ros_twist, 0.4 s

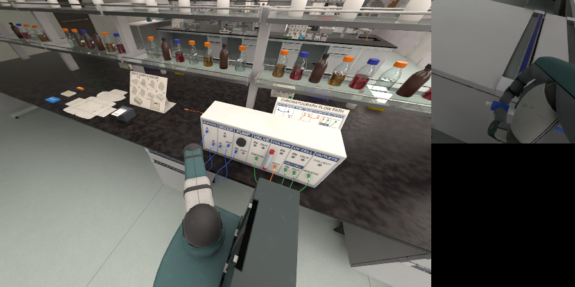R 283 -348 568, -8 -84 -54, 99 -10 1, 1, tips 18 35 106, 18 57 108, 6 44 64. Base. Head -66 46. Camera -27 99 1559, 29 -64 -72, -91 -41 0

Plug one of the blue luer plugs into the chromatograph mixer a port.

twist: {linear: {x: 0.012, y: 0.084, z: 0.150}, angular: {x: 0.49, y: -0.40, z: -0.22}}
gripper: {position: 0.000}
thumb: {thumb_x: 0.002, thumb_y: 0.010, thumb_z: -0.005}
index: {index_x: 0.001, index_y: -0.008, index_z: -0.006}
middle: {middle_x: 0.000, middle_y: 0.003, middle_z: -0.004}
cmd_vel: {linear: {x: 0.000, y: 0.000}, angular: {z: 0.000}}
head: {pan: 0.00, tilt: 0.00}
